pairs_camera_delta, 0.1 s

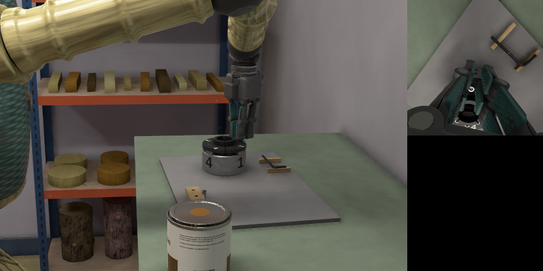R 97 -10 1513, -2 96 29, 58 24 -78, 13. Base. Camera 517, 2 -96 -29

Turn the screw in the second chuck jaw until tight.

position x=-5 y=-1 z=+5 rotation rx=+0.4 ry=-19.5 rz=-6.1 | base forward=+0 left=+0 turn_left=+0.0
